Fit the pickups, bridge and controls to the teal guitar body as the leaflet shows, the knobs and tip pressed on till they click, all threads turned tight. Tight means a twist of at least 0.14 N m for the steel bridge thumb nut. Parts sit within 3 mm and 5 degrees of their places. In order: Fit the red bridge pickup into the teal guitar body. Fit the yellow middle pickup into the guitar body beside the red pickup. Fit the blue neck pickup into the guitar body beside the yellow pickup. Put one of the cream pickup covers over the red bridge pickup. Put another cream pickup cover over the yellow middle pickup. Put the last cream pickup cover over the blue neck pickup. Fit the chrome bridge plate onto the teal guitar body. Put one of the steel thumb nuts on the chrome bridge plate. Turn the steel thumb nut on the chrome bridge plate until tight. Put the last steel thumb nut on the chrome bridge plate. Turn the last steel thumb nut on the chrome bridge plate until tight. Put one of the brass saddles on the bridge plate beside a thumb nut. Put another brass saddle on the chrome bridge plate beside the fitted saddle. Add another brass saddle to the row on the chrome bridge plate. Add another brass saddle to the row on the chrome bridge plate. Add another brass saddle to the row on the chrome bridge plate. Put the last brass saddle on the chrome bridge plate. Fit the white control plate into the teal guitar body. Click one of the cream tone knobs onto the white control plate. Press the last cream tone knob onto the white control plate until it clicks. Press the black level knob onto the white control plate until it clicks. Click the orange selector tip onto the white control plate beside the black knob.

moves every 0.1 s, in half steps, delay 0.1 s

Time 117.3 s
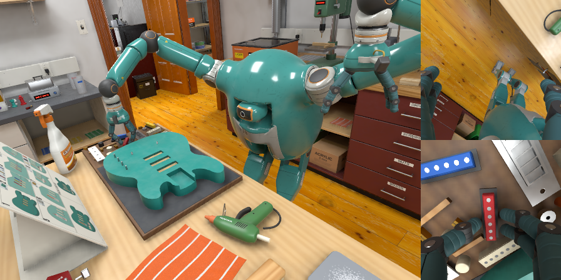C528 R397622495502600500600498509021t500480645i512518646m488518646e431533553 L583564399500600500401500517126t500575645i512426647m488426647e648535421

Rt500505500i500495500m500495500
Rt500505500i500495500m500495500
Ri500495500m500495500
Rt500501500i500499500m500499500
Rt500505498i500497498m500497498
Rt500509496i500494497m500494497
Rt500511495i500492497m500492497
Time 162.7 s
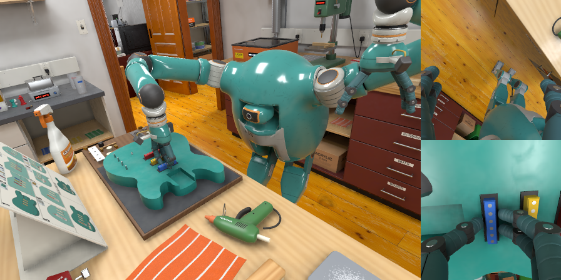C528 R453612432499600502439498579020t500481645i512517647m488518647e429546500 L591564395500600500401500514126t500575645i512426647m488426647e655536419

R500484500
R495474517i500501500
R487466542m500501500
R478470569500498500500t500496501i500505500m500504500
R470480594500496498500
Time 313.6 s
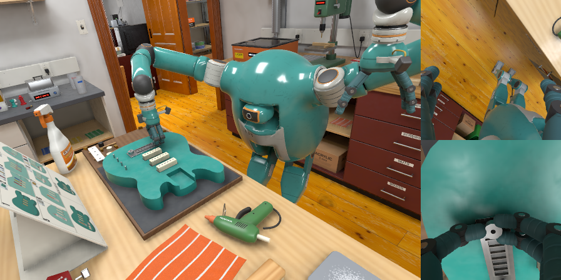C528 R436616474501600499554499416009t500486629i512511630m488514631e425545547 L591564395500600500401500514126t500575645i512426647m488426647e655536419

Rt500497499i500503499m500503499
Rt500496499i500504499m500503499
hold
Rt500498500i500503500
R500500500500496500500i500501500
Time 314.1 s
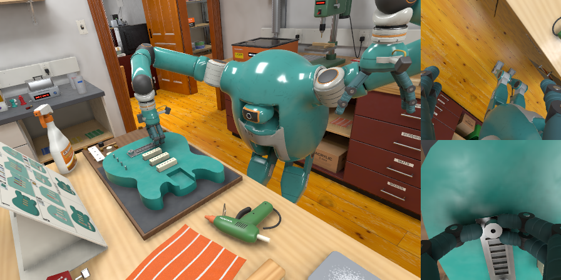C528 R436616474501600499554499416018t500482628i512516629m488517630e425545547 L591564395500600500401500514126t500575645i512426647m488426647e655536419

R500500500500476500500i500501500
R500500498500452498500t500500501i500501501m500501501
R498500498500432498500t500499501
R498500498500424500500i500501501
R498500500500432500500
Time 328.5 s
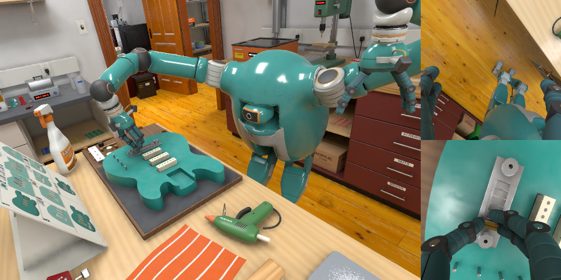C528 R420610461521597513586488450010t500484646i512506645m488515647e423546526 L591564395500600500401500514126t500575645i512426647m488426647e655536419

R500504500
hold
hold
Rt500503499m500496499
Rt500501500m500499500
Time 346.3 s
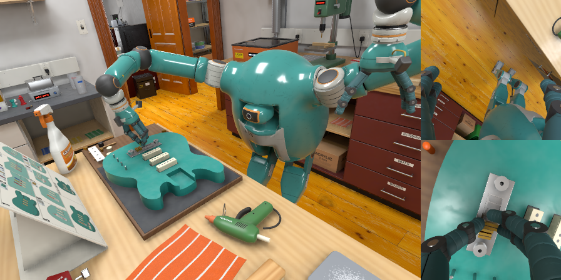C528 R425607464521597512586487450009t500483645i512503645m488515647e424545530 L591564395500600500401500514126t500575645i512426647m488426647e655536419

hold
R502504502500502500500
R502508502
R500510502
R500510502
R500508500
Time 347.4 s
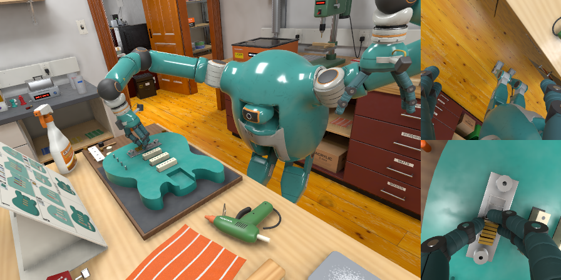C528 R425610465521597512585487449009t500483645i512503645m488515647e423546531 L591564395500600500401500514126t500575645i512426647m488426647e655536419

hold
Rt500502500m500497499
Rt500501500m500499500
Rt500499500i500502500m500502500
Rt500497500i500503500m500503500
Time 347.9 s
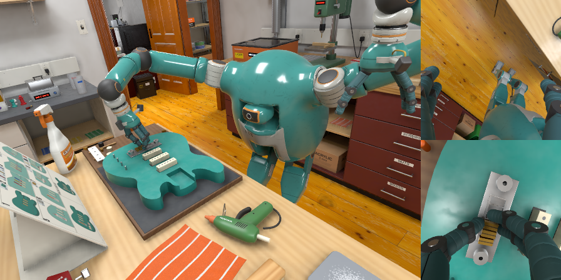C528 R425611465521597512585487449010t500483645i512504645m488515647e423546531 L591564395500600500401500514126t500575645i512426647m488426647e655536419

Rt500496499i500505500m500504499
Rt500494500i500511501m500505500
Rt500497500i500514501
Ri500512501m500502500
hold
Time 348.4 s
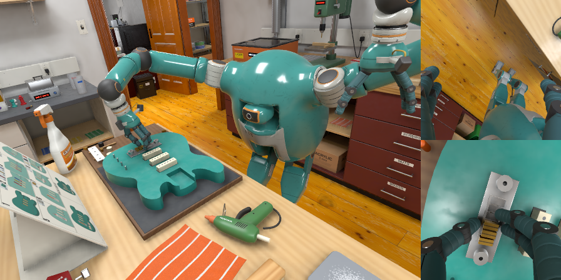C528 R425611465521597512585487449024t500477645i512515646m488521647e423546531 L591564395500600500401500514126t500575645i512426647m488426647e655536419

hold
R500494500
R502484500
R502474511500498500500i500501500e506484513
R504466533500496500500
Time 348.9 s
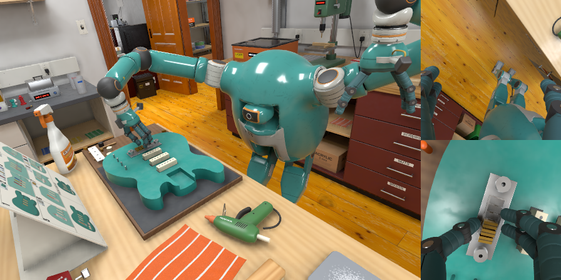C528 R425608465521597512585487449026t500478645i512520646m488521647e423546531 L591564395500600500401500514126t500575645i512426647m488426647e655536419

R510470559502482500500t500499500i500501500m500501500
R513480579502460500500
R513490590500444500500
R514494594500436498500
R516498594502434498500
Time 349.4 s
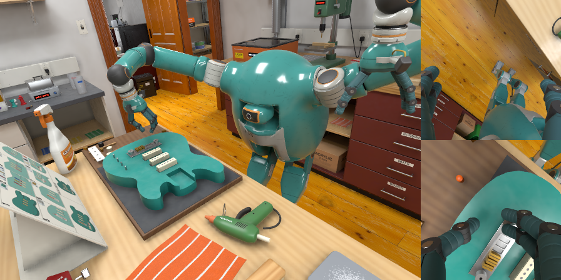C528 R428603485515597518597488480028t500477645i512521646m488522647e426544546 L591564395500600500401500514126t500575645i512426647m488426647e655536419

R517500592502436498500
R515502592502436498500
R515508590502436500500
R514518582502440500500
R512532569502448498500
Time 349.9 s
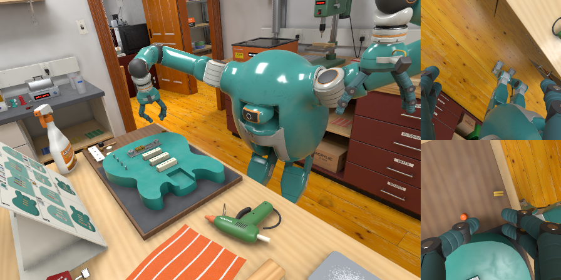C528 R432604510501597524591489540028t500477645i512521646m488522647e433548568 L591564395500600500401500514126t500575645i512426647m488426647e655536419

R508540550502460498500
R505544529502474500500e517516531
R502540514500486500500
R501528506
R502516502
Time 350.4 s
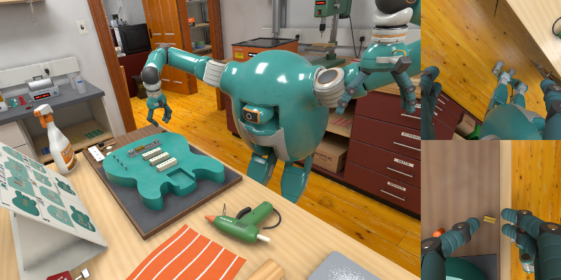C528 R433615520494597524576489564028t500477645i512521646m488522647e439552579 L591564395500600500401500514126t500575645i512426647m488426647e655536419

R500506500
R498502500
hold
R500500500
R500504500
R500512500
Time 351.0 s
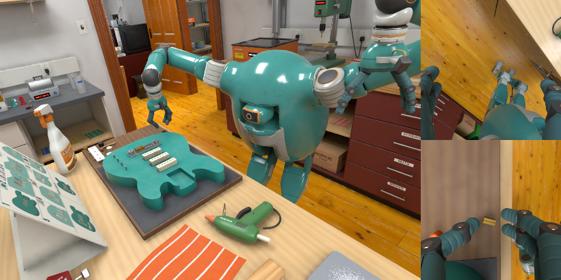C528 R433616520495597524576489563028t500477645i512521646m488522647e440552579 L591564395500600500401500514126t500575645i512426647m488426647e655536419

R500522500
R500530500
R500530500
R500520500
R500512500
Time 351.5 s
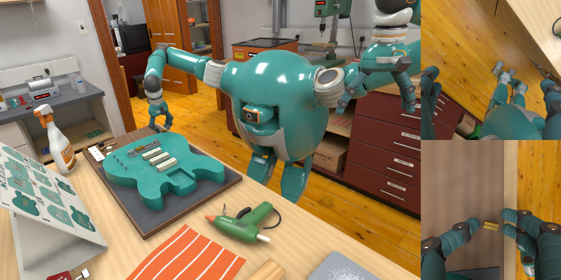C528 R433623520495597524576488563028t500477645i512521646m488522647e439551578 L591564395500600500401500514126t500575645i512426647m488426647e655536419

hold
hold
Rt500502501i500497500m500496500
Rt500503501i500496500m500495500
Rt500503501i500496500m500495500
Rt500504500i500496500m500495500
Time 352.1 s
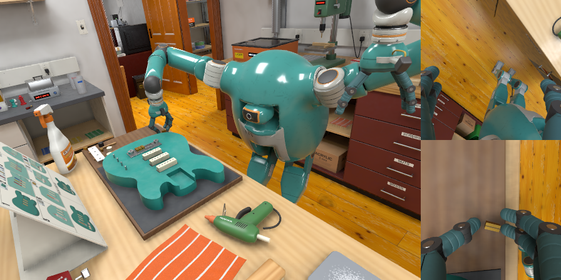C528 R433623520494597524577489563024t500478645i512520646m488519647e439551578 L591564395500600500401500514126t500575645i512426647m488426647e655536419

Rt500505500i500496500m500495500
Rt500505500i500496500m500495500
Rt500504500i500496500m500495500
Rt500499500i500496500m500500499
Ri500496500m500500499
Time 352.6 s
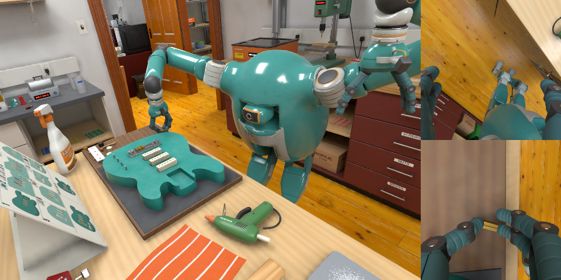C528 R433623520494597523577489563015t500482646i512514646m488515647e439551578 L591564395500600500401500514126t500575645i512426647m488426647e655536419

Ri500496500
Ri500496500
Ri500496500
Ri500495500
Ri500501500
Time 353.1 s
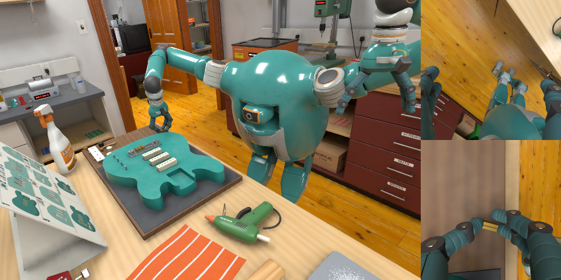C528 R433623520494597524577489563014t500481645i512508646m488515647e439551578 L591564395500600500401500514126t500575645i512426647m488426647e655536419

Rt500503499i500499499m500497499
Rt500506498i500497498m500494498
Rt500508498i500495498m500493498
R502502502t500507498
Rm500493498
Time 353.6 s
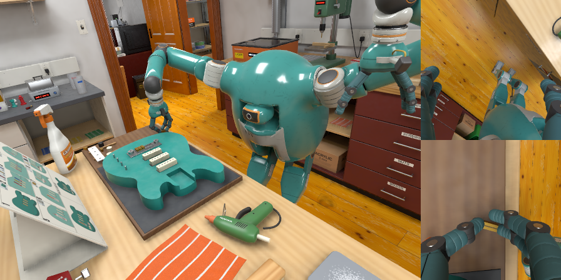C528 R433624520494597524577489563009t500483644i512505645m488515646e439551578 L591564395500600500401500514126t500575645i512426647m488426647e655536419

Rt500506498i500498499m500492497
hold
hold
R500496500
R500490500
R500474500t500503499i500502501m500494498
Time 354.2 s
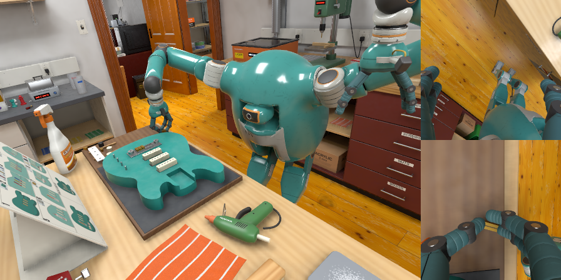C528 R434623520495597524576489563007t500484644i512502644m488515647e439551578 L591564395500600500401500514126t500575645i512426647m488426647e655536419

R499458496500504500500t500501500i500503502m500495499
R497438483500514500500
R496426467500526500500
R492434440500546500500t500503499
R488452417500562500500t500504499m500495498
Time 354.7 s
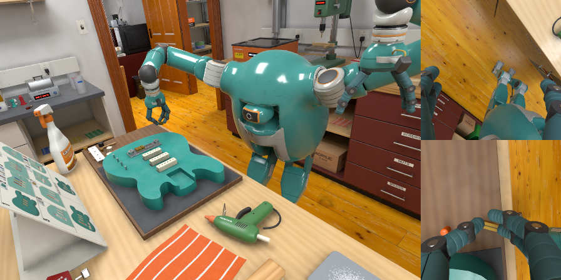C528 R433610517497597524583489555010t500483645i512504646m488515647e437550576 L591564396500600499401500514126t500575645i512426647m488426647e655536419

R486474402502570498500t500505498i500499499m500494497
R487492398502572500500i500498499m500493497
R487500398500572502500t500506498e473482412
R487502400498570502500t500507498i500498499m500492498e481482420
R487504409498564502500m500492497
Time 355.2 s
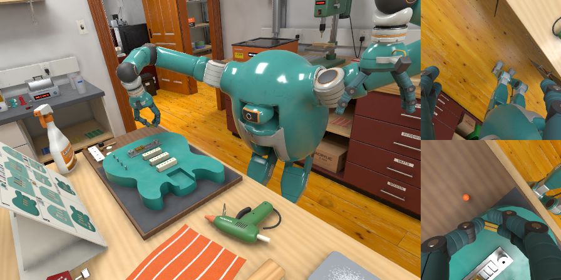C528 R430603491513597522599488494008t500484645i512503645m488515646e427545552 L591564395500600500401500514126t500575645i512426647m488426647e655536419

R488508417498556500500i500498499m500491497
R490510429498540500500m500490497
R493514444500526502500
R496516463500512502500t500505498m500491497
R497516481t500502499i500502501m500493497
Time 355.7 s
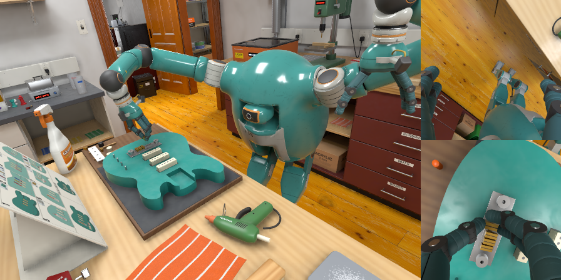C528 R427605469522597513586487451007t500485645i512501644m488515647e424544534 L591564395500600500401500514126t500575645i512426647m488426647e655536419

R499510494t500501500i500503502m500493498
Rm500494498
Rt500503499
hold
hold
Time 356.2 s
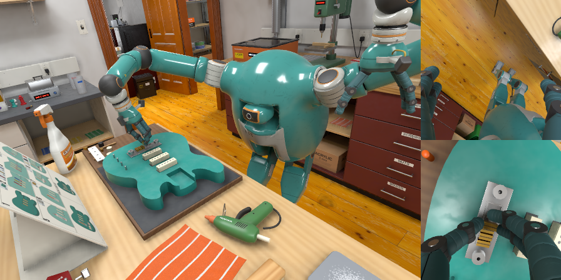C528 R427607467522597513585488450009t500483646i512504646m488514647e424545532 L591564395500600500401500514126t500575645i512426647m488426647e655536419

R500502500498500500500
R502506500
R502508500
R502510500500498502500
R500510500
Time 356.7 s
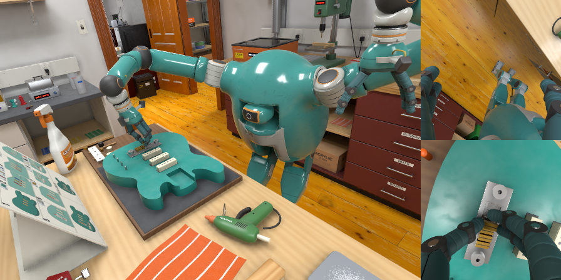C528 R427608466522597512585487450009t500483645i512504646m488514647e424545532 L591564395500600500401500514126t500575645i512426647m488426647e655536419

R500508500
R500508500
R500508500
hold
hold
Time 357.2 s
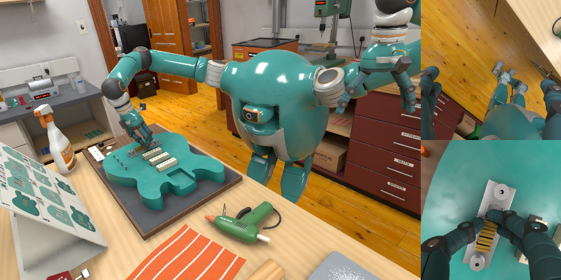C528 R427610466521597512586488450009t500483645i512504646m488514647e423546532 L591564395500600500401500514126t500575645i512426647m488426647e655536419

hold
R500500500t500502499m500498499
Rt500499500m500499500
Rt500498500i500502500m500501500
Rt500497500i500503500m500503500
Rt500496500i500505500m500504500
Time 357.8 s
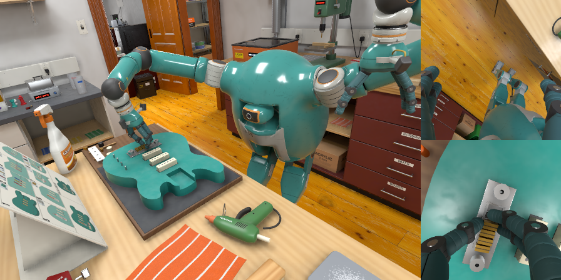C528 R427611466521597512586488451011t500482645i512504646m488515647e423546532 L591564395500600500401500514126t500575645i512426647m488426647e655536419

Rt500494500i500512501m500507500
Rt500497500i500514501m500504500
Rt500499500
Rt500501500i500507500
hold
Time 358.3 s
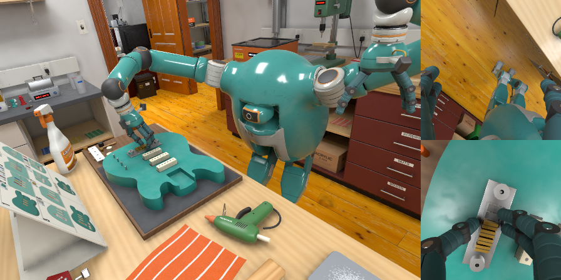C528 R427611466521597512586488451026t500476645i512518647m488521647e423546532 L591564395500600500401500514126t500575645i512426647m488426647e655536419

R500492500t500501500
R500480500
R485470506500494498500
R459468515502484498500
R446476521505464497500t500502499i500499500m500497499e502494490
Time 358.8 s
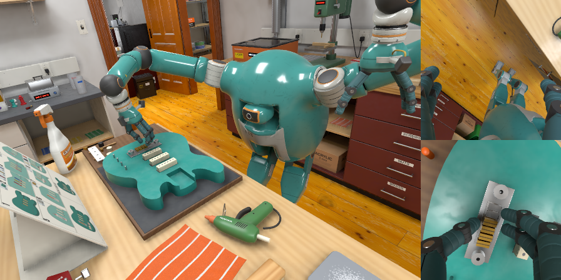C528 R426607467521597512587487452026t500478645i512521646m488521647e424545533 L591564395500600500401500514126t500575645i512426647m488426647e655536419

R448486519507442495500t500505498i500496499m500495498e501496480
R455494515507430495500t500502500i500499500m500498500e499500469
R457498513509426495500t500504499i500497499m500497499
R459498515511426498500t500506499i500495499m500496499
R461500516510426500500t500499501i500501501m500502501
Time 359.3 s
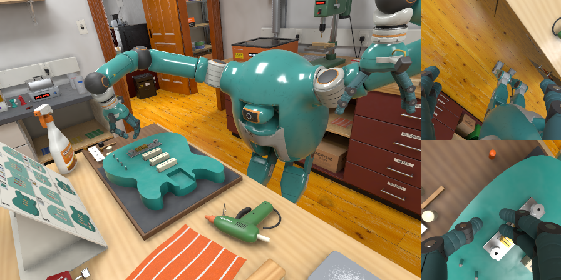C528 R412603472514595527599485502021t500481645i512519646m488518646e424544527 L591564395500600500401500514126t500575645i512426647m488426647e655536419

R461500516508426499500i500502501m500503501
R461500516508426501500
R460500518510426504500
R460500518510426504500t500499500e503492521
R458500517508426503500
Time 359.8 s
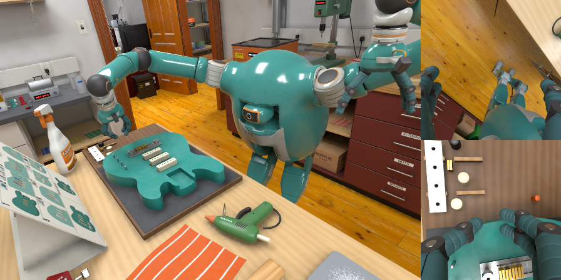C528 R400603477488592537575484565022t500480645i512519647m488519647e423545527 L591564395500600500401500514126t500575645i512426647m488426647e655536419

R458500517507426505500
R460500520505426507500
R460502520505426507500
R460504520505426507500
R458506521503426507500
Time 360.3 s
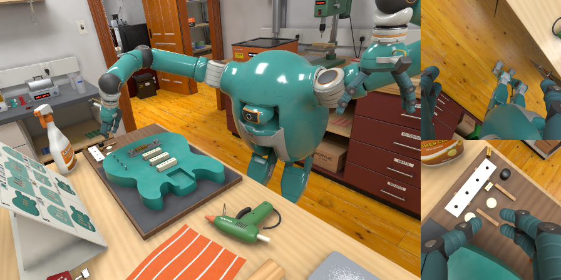C528 R388603481460589524516481597023t500480645i512519647m488519647e424545540 L591564395500600500401500514126t500575645i512426647m488426647e655536419

R458508521501426508500
R460512521501426508500
R462516522499428508500
R464520518497434506500
R469528515497446506500
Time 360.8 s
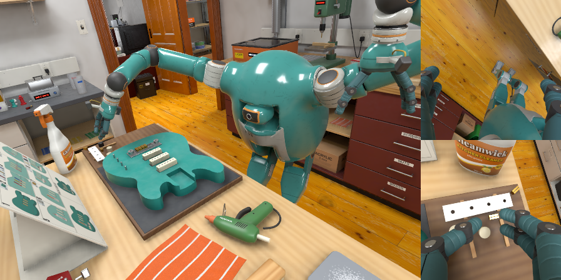C528 R377606486447584491452479585023t500480645i512519647m488519647e429549562 L591564395500600500401500514126t500575645i512426647m488426647e655536419

R475538514497458504500
R484540509500472502500
R491532505500486502500
R498520502
hold
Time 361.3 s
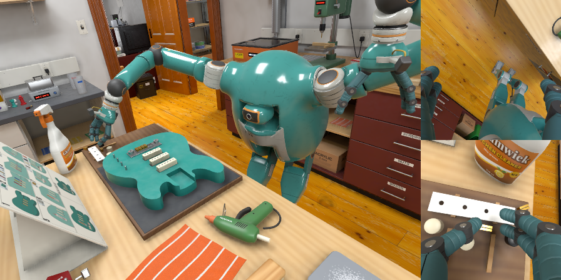C528 R371614488450582472426478564023t500480645i512519647m488519647e433550569 L591564395500600500401500514126t500575645i512426647m488426647e655536419

R500500500
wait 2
R500502500
R500508498
R500512498
R500512500
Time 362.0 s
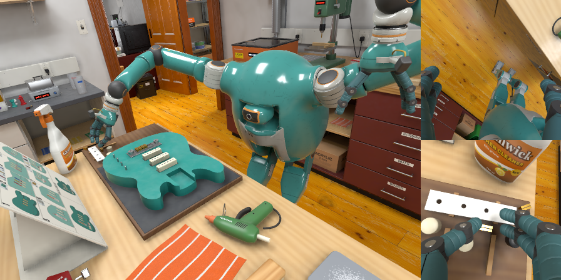C528 R371616488450582471426478564023t500480645i512519647m488519647e433550569 L591564395500600500401500514126t500575645i512426647m488426647e655536419

R500512500
R500512500
R500510500
R500510500
R500512498
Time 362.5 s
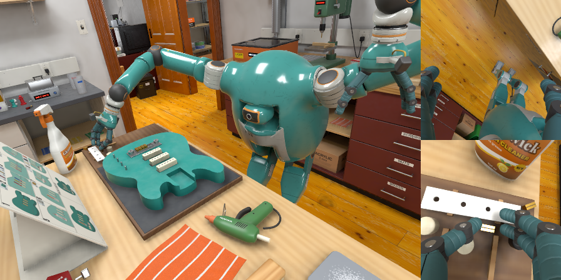C528 R371619488450582471427478564023t500480645i512519647m488519647e432551568 L591564395500600500401500514126t500575645i512426647m488426647e655536419

R500512500
R500512500
R500512500
hold
hold
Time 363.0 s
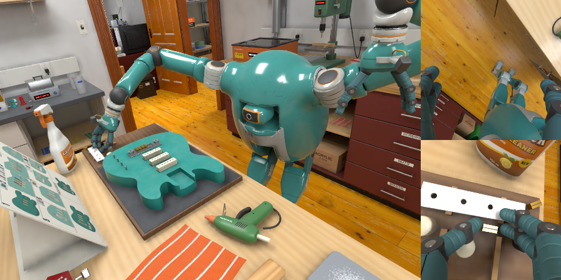C528 R371622488450582471427478564023t500480645i512519647m488520647e431551567 L591564395500600500401500514126t500575645i512426647m488426647e655536419

R500504502500502500500t500504500i500495500
hold
Rt500504500i500495500
Rt500504501i500495500
Rt500504501i500495500
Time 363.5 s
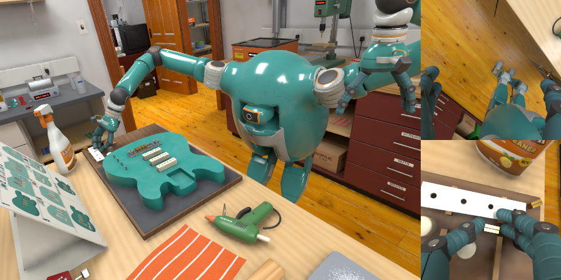C528 R372622488450582471427478565016t500484645i512515647m488520647e431551567 L591564395500600500401500514126t500575645i512426647m488426647e655536419

Rt500504500i500495500
Rt500500499i500495500
Rt500499500i500495500
Ri500495500
Rt500502499i500499499m500498499
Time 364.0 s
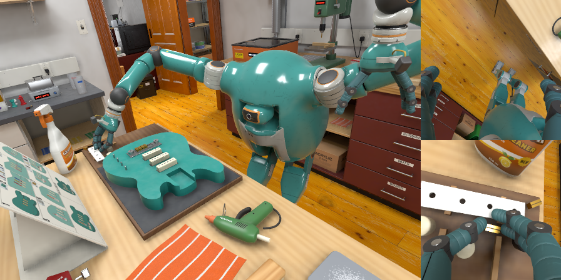C528 R371622488450582472427478565012t500486645i512509647m488520647e431551567 L591564395500600500401500514126t500575645i512426647m488426647e655536419

R500502498t500506498i500496498m500495499
Rt500509497i500494497m500493498
Rt500509497m500492498
Rt500507497
Rt500503499i500501501m500492498
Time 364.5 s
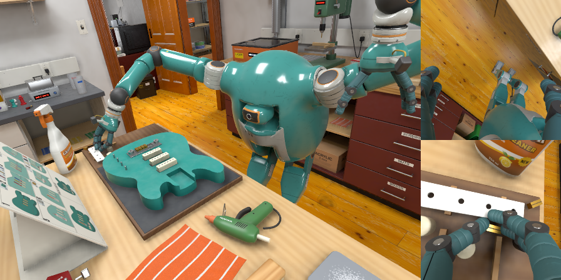C528 R371623488450582472427478565005t500490645i512504645m488520647e431551567 L591564395500600500401500514126t500575645i512426647m488426647e655536419

Rt500503499
Ri500503501m500491497
Rt500503499i500501500m500495498
Rt500501500i500499500m500499500
Rt500499499i500500499m500502500
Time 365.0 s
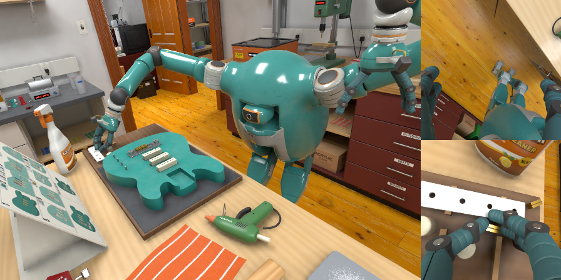C528 R371623488450582472427478565007t500489645i512505645m488520647e431551567 L591564395500600500401500514126t500575645i512426647m488426647e655536419

Rt500498499i500502499m500503500
Rt500497500i500504500m500504500
Rt500494500i500509501m500505500
Rt500494501i500512502m500503500
Rt500493501i500511502m500499500
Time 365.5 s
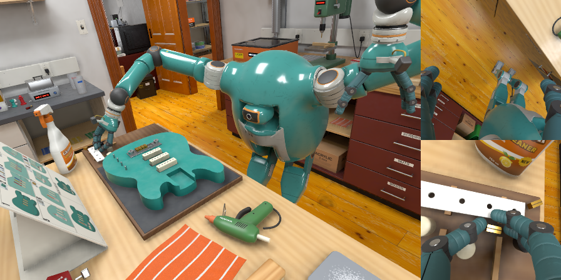C528 R371623488450582472427478565016t500485644i512510645m488525647e431551567 L591564395500600500401500514126t500575645i512426647m488426647e655536419

Rt500494501m500495500
Rt500494502m500494500
Rt500494501i500502500
R500502500498500502500
R500504502497500506500t500494501
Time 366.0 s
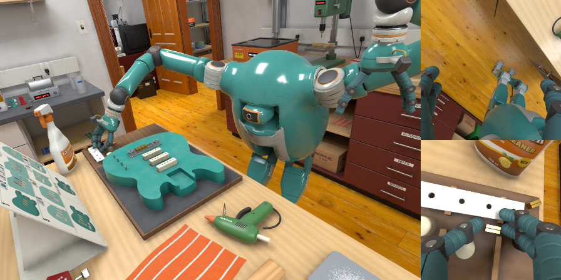C528 R371622488450582471427478565022t500480645i512519647m488520647e431551567 L591564395500600500401500514126t500575645i512426647m488426647e655536419

R499504504496502510500
R499506504494504509500t500496502
R500506502494502509500
R500506502497502508500t500498502
R498508502497502506500
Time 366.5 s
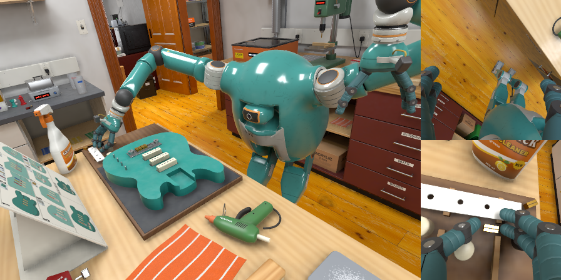C528 R371622488443576468430476567024t500478646i512519646m488520647e433551569 L591564396500600500401500514126t500575645i512426647m488426647e655536419

R498508502t500498501
Rt500498501
hold
Rt500505500i500495500m500494500
Rt500506500
Rt500506500m500494500
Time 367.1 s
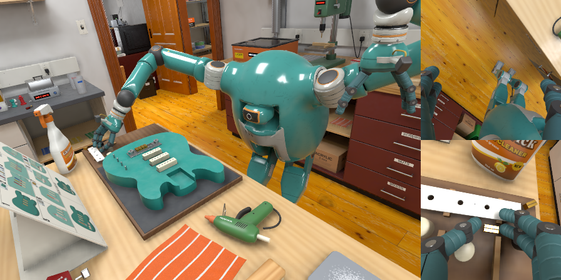C528 R371622488442574467431476568020t500480646i512517647m488517647e433551570 L591564395500600500401500514126t500575645i512426647m488426647e655536419

Rt500506499i500495500m500499499
Rt500500499i500495500
Ri500495500
Rt500499500i500495500
Ri500495500m500499500
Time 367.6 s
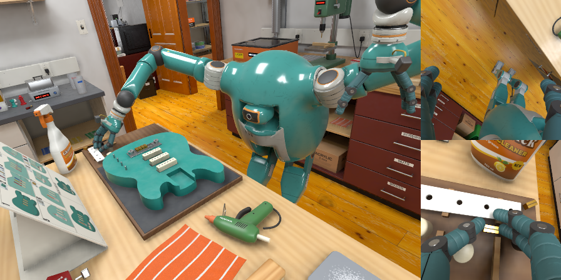C528 R371623488442574468431475568013t500484645i512510647m488517647e433551570 L591564395500600500401500514126t500575645i512426647m488426647e655536419

Ri500495500
R500504502t500501500i500499500
Rt500504498i500498498m500496498
Rt500507497i500497497m500493497
Rt500508497i500496497m500492497
